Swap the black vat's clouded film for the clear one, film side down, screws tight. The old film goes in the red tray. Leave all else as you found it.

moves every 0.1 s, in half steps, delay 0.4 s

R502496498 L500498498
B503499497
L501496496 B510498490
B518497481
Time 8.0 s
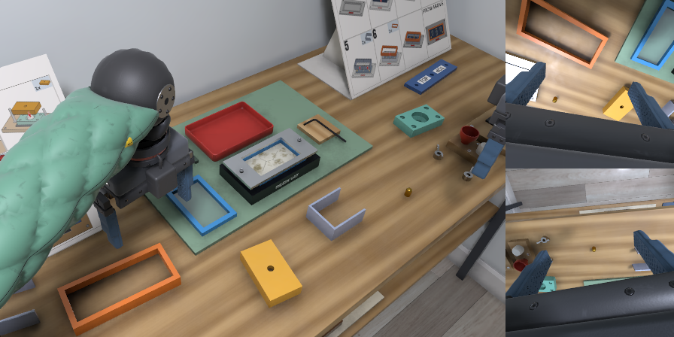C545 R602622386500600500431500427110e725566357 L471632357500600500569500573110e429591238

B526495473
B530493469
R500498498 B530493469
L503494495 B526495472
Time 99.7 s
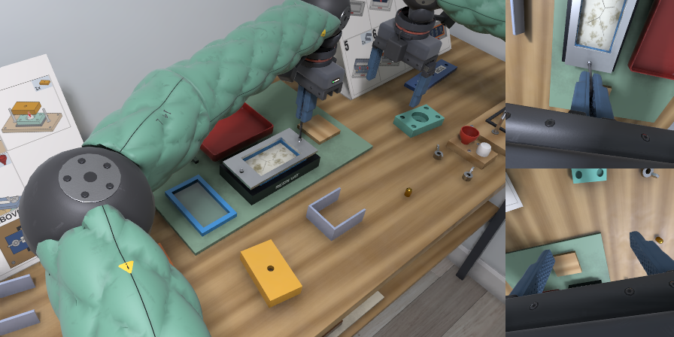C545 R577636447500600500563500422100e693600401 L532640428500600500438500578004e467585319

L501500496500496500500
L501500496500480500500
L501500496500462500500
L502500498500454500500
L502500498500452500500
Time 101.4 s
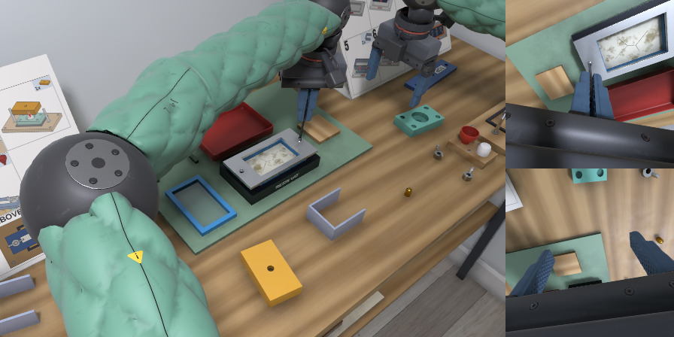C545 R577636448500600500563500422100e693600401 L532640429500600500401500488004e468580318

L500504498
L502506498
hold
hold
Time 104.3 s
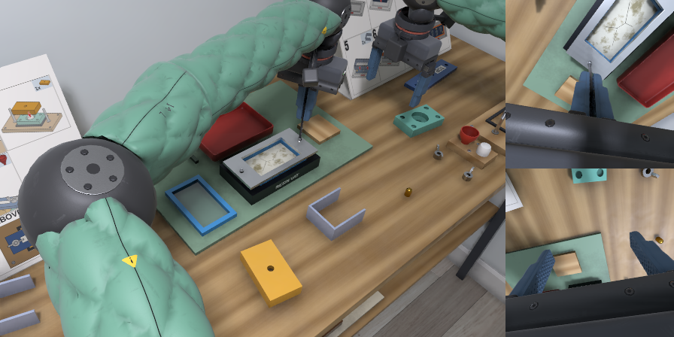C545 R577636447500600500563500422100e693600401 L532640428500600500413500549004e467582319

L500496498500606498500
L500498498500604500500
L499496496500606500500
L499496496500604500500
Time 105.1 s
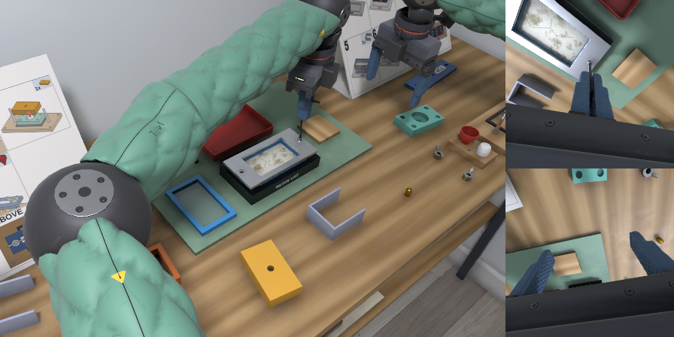C545 R577636448500600500563500422100e693600401 L531640428500600500555500584004e465591320

L499500496
L499500496
L500502498e512506508
L502504498
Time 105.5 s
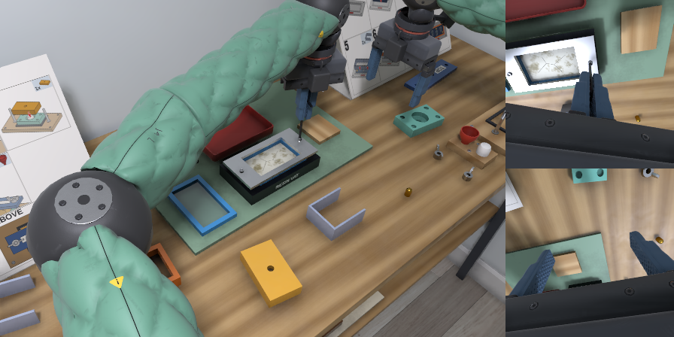C545 R577636448500600500563500422100e693600401 L531640429500600500597500524004e465594320

hold
hold
hold
L500502498
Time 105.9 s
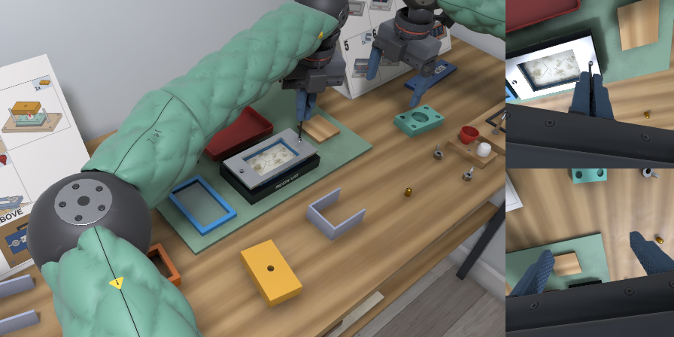C545 R577636447500600500563500422100e693600401 L531640429500600500598500519004e465594320

hold
L499502496502496500500
L499502496502480500500
L500502498500460500500
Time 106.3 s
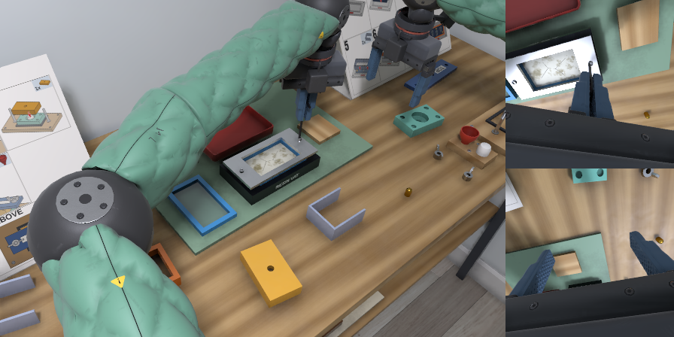C545 R577636448500600500563500422100e693600401 L531640429500600500598500519004e465593320

L500502498500452500500
L502502498500452500500
L499502496502450500500
L499502496502450500500
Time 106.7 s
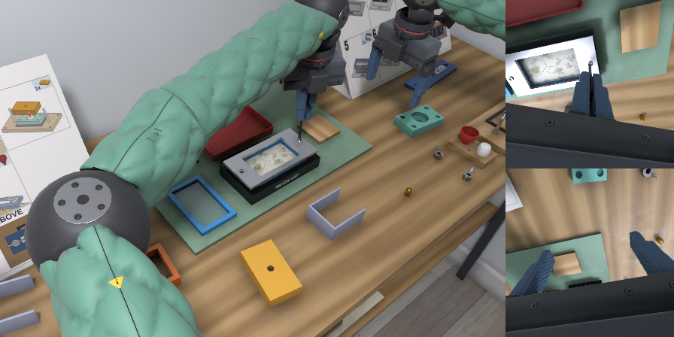C545 R577636447500600500563500422100e693600401 L531640429500600500596500529004e465593320

L499502496500452500500
L500502498500452500500
L500502498500450500500
L500502498500450500500
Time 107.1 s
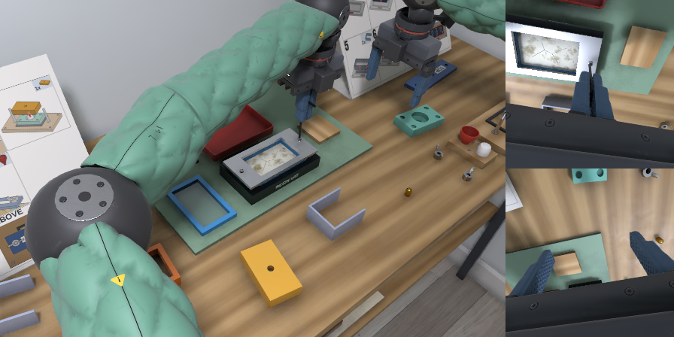C545 R577636448500600500563500422100e693600401 L531640428500600500579500562004e465592320

L499502496502452500500
L499502496502450502500
L500502498500450502500
L500502498500454500500
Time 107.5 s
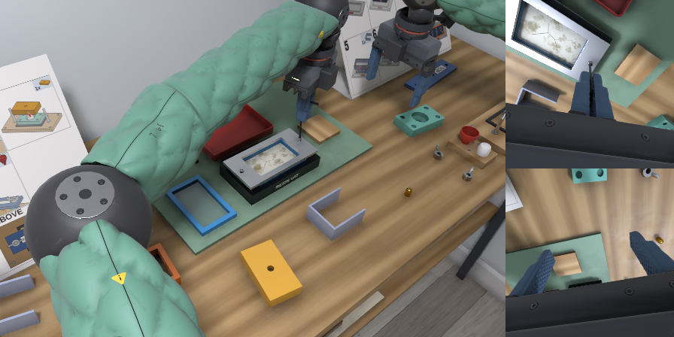C545 R577636448500600500563500422100e693600401 L531640428500600499551500586004e465591320

L500502498500470500500
L499504496
L499506496
L499508496
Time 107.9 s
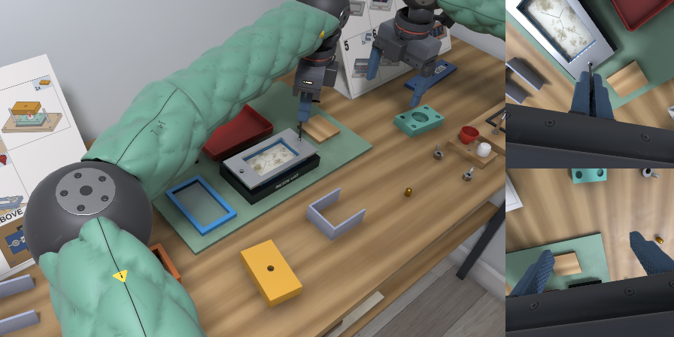C545 R577636447500600500563500422100e693600401 L531640428500600500517500598004e466590320

hold
L500508498
hold
hold
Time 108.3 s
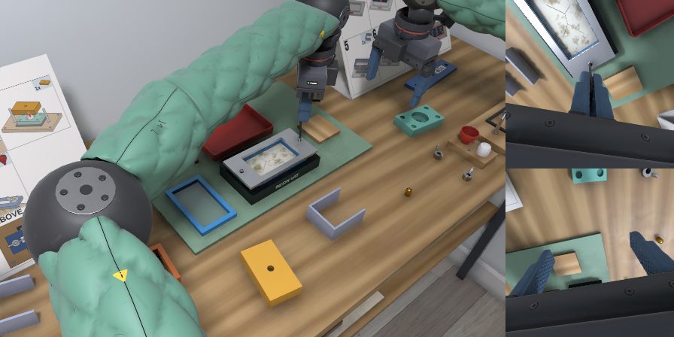C545 R577636447500600500563500422100e693600401 L531640428500600500509500600004e466590320

hold
L499504496
L499500496
hold
L499500496502496500500
L499500496502478500500
L499500496500460500500
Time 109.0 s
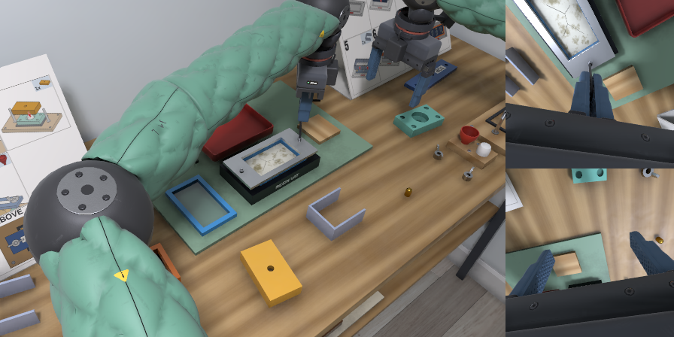C545 R577636448500600500563500422100e693600401 L531640428500600500509500600004e466590320

L500500498500454500500e514498507
L500500498500450502500
L499500496500450502500
L501500496500452500500
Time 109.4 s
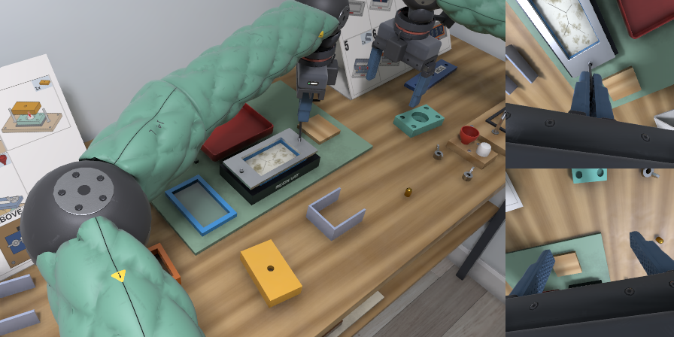C545 R577636448500600500563500422100e693600401 L531640428500600500502500600004e465589319

L501500496500452500500
L502500498500450500500
L500500498500450500500
L499500496500450500500
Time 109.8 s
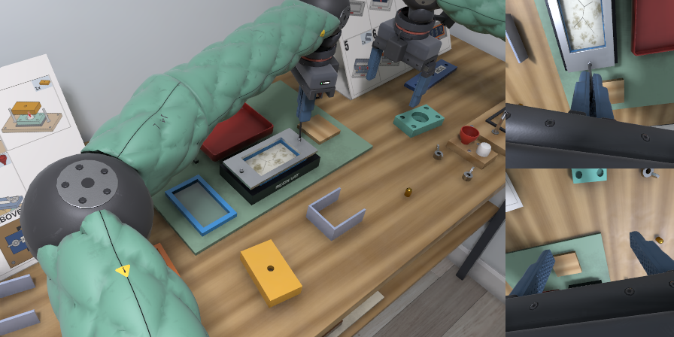C545 R577636448500600500563500422100e693600401 L531640428500600500466500594004e466587319

L499500496502450500500
L499500496502450500500
L500500498500450500500
L500500498500454502500
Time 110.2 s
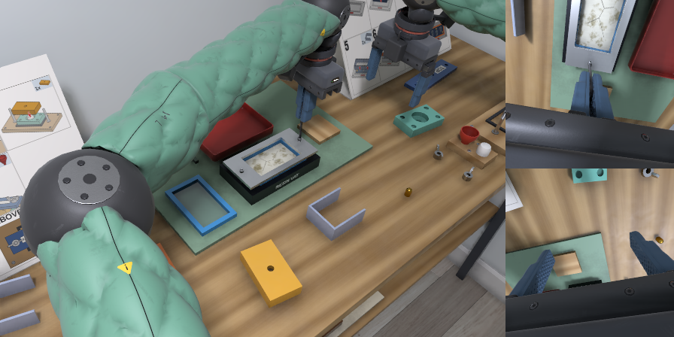C545 R577636447500600500563500422100e693600401 L531640428500600500435500576004e467585319

L502502498500472502500
hold
L499504496
L499506496
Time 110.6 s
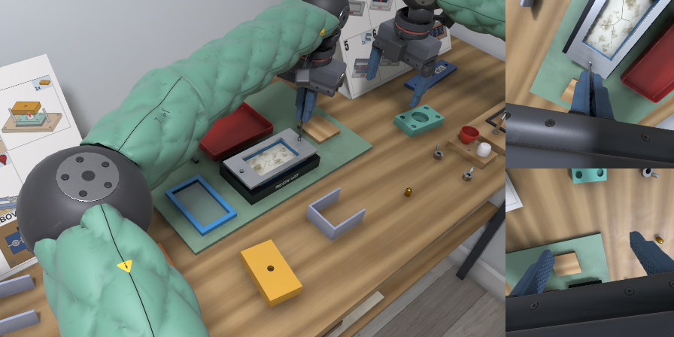C545 R577636447500600500563500422100e693600401 L531640428501600500412500547004e467584319

hold
hold
hold
L500504498
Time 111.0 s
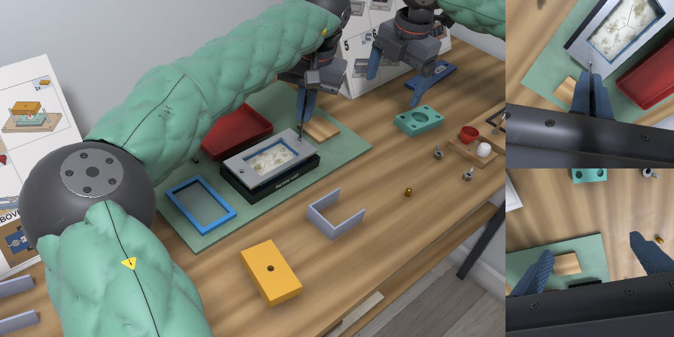C545 R577636447500600500563500422100e693600401 L532640428500600500407500536004e467583319

L500502498
L499502496
L499502496500496500500
L499502496500478500500
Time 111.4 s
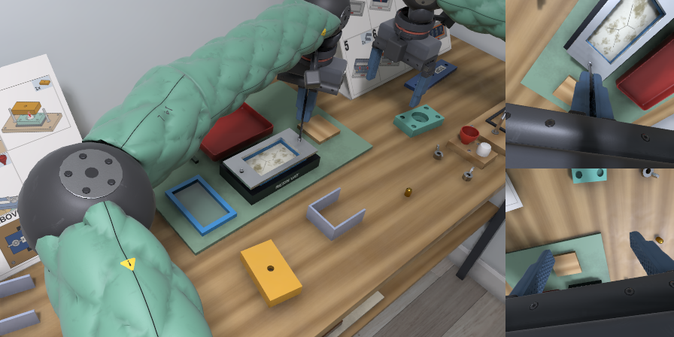C545 R577636447500600500563500422100e693600401 L532640428500600500407500536004e467583319

L499502496500460500500
L499502496500452500500
L500502498500452500500
L500502498500452502500
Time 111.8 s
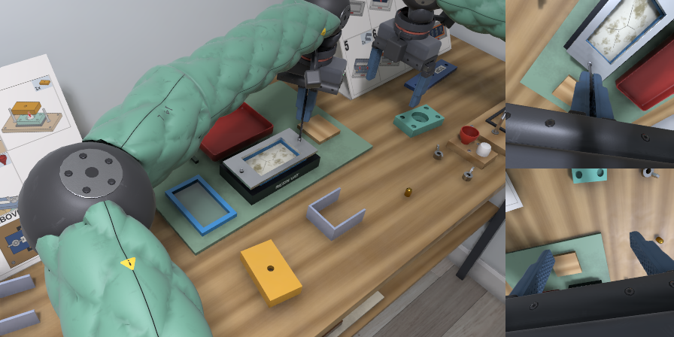C545 R577636448500600500563500422100e693600401 L532640428500600500406500533004e467583319

L500502498500450502500
L499502496500450500500e516496509
L499502496500450500500
L499502496500450502500
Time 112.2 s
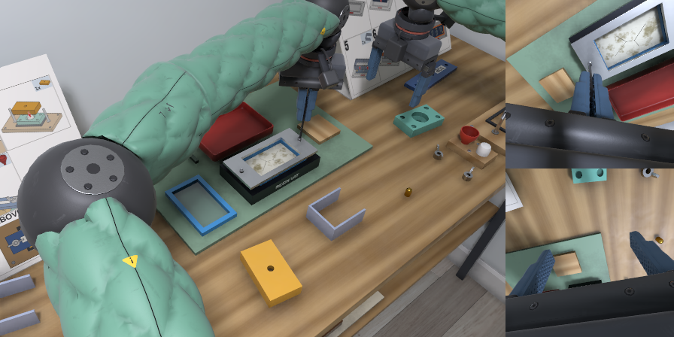C545 R577636447500600500563500422100e693600401 L532640428500600500400500499004e467581318

L500502498500450502500
L500502498500450500500
L500502498500452500500
L499502496500450502500
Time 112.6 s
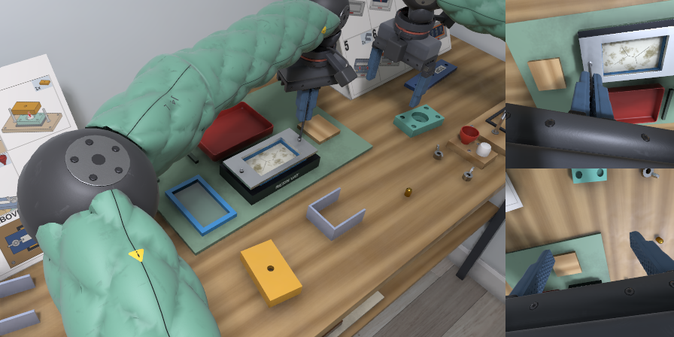C545 R577636448500600500563500422100e693601401 L532640428500600500407500463004e468578318

L499502496500454502500
L499502496500470500500
L500502498
L500504498
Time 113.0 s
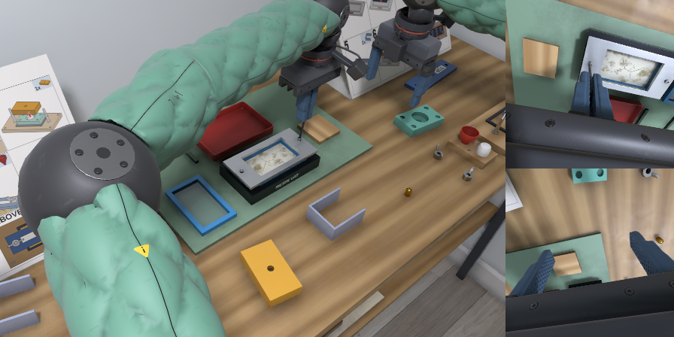C545 R577636448500600500563500422100e693600401 L532640429501600500427500432004e469576317

L502506498
hold
hold
L499502496
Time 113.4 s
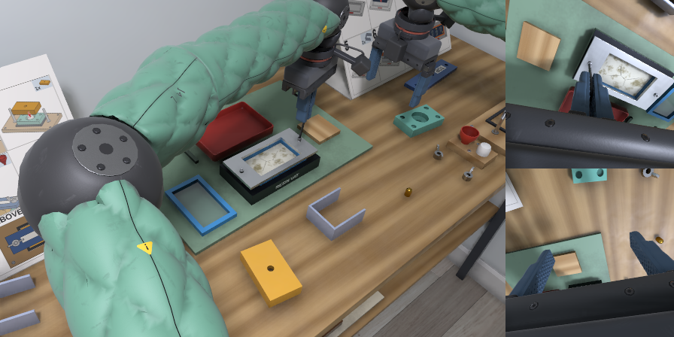C545 R577636448500600500563500422100e693600401 L531641429500600500440500420004e470575317

hold
hold
L502500498500458502500
L500498498500424502500
